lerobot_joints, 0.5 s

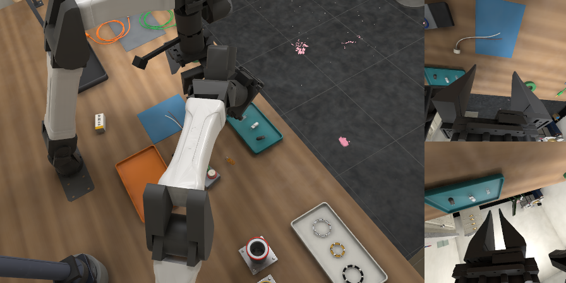R joints 49 60 36 41 105 33, 493 167 64, 62 32 -71, -26 94 21, 16. L joints 1 29 73 83 90 -2, 398 295 107, -7 1 -100, 6 100 0, 75. Camera 225 -341 796, 18 52 -83, 86 -49 -12
{"right_j1.pos": 49.0, "right_j2.pos": 60.1, "right_j3.pos": 36.2, "right_j4.pos": 41.3, "right_j5.pos": 104.8, "right_j6.pos": 32.8, "right_grip.pos": 21, "left_j1.pos": 1.3, "left_j2.pos": 28.6, "left_j3.pos": 72.6, "left_j4.pos": 82.7, "left_j5.pos": 90.4, "left_j6.pos": -2.0, "left_grip.pos": 100}

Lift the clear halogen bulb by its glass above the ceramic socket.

{"right_j1.pos": 49.7, "right_j2.pos": 64.9, "right_j3.pos": 33.4, "right_j4.pos": 42.3, "right_j5.pos": 107.6, "right_j6.pos": 30.3, "right_grip.pos": 21, "left_j1.pos": 1.3, "left_j2.pos": 28.6, "left_j3.pos": 72.6, "left_j4.pos": 82.7, "left_j5.pos": 90.4, "left_j6.pos": -2.0, "left_grip.pos": 100}
